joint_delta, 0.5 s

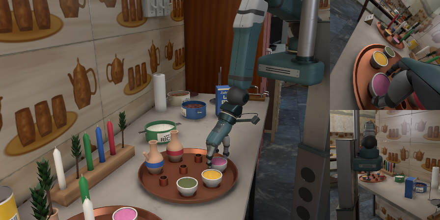R joints -95 60 111 -28 0, -2 518 38, 0 0 -100, -9 100 0, 38, tips 15 10 124, 15 82 125, 6 44 63. Torso joints 872. Base. Camera -670 1106 529, 82 -48 -32, -52 -85 -5

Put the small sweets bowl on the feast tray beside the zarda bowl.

R500502499499500513t500490500i500510500m500500504 B500500500
